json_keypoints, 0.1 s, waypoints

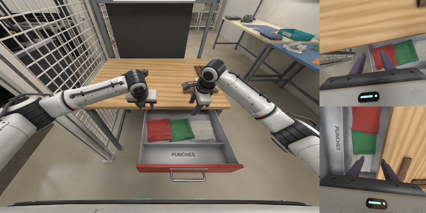R 534 -183 923, 20 1 -98, 98 1 20, 65. L 540 74 921, 37 -2 -93, -5 -100 0, 54. Base. Head 0 49. Camera 148 0 1372, 66 0 -75, 0 -100 0
{"right": {"points": [510.0, -183.5, 1041.1, 491.9, -183.2, 915.0, 575.6, -182.5, 931.9]}, "left": {"points": [495.2, 76.4, 1032.5, 538.0, 36.9, 921.2, 541.7, 111.2, 921.2]}, "base": [0.0, 0.0, 0.000], "head": [-0.001, 0.850]}

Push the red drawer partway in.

{"right": {"points": [532.7, -224.0, 1049.1, 513.4, -224.0, 922.7, 599.6, -223.3, 940.2]}, "left": {"points": [454.5, 57.3, 1014.7, 493.5, 16.8, 902.6, 500.3, 89.4, 902.4]}, "base": [-0.4, 0.0, 0.000], "head": [-0.001, 0.836]}
